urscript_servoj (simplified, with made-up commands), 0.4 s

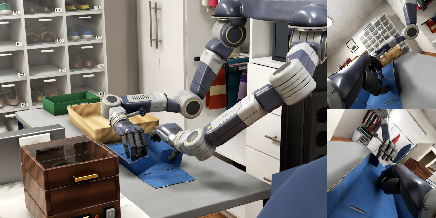R joints 12 36 -10 56 72 -94 -91, 521 -66 872, 1 48 -88, -1 88 48, 0, tips 14 52 120, 25 48 123, 3 53 125, -12 51 122, -28 53 110. L joints 37 78 -126 71 16 54 50, 467 15 920, 0 -68 -73, -1 73 -68, 57, tips 15 -10 124, 21 -82 125, 4 -82 125, -13 -82 121, -27 -85 109. Torso joints 607. Base. Camera 1221 1448 1466, -45 -86 -25, -88 47 -2
right: servoj([0.2150, 0.6283, -0.1804, 0.9728, 1.2565, -1.6432, -1.5922])
right: rq_move(255)
right: set_thumb([0.014, 0.052, 0.120])
right: set_index([0.025, 0.048, 0.123])
right: set_middle([0.003, 0.053, 0.125])
right: set_ring([-0.012, 0.051, 0.122])
right: set_little([-0.028, 0.053, 0.110])
left: servoj([0.6477, 1.3669, -2.2000, 1.2479, 0.2876, 0.9355, 0.8801])
left: rq_move(104)
left: set_thumb([0.015, -0.010, 0.124])
left: set_index([0.021, -0.082, 0.125])
left: set_middle([0.004, -0.082, 0.125])
left: set_ring([-0.013, -0.082, 0.121])
left: set_little([-0.027, -0.085, 0.109])
set_torso([0.607])
set_base([0.000, 0.000, 0.0000])

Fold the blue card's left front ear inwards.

right: servoj([0.2110, 0.6180, -0.1864, 0.9541, 1.2408, -1.6324, -1.6062])
right: set_thumb([0.009, 0.044, 0.123])
right: set_index([0.027, 0.050, 0.125])
right: set_middle([0.004, 0.050, 0.125])
left: servoj([0.6517, 1.3433, -2.1936, 1.2859, 0.2852, 0.8974, 0.8533])
left: rq_move(109)
left: set_thumb([0.015, -0.013, 0.125])
left: set_index([0.021, -0.081, 0.125])
left: set_middle([0.004, -0.081, 0.125])
left: set_ring([-0.013, -0.081, 0.121])
left: set_little([-0.027, -0.083, 0.109])
set_torso([0.606])
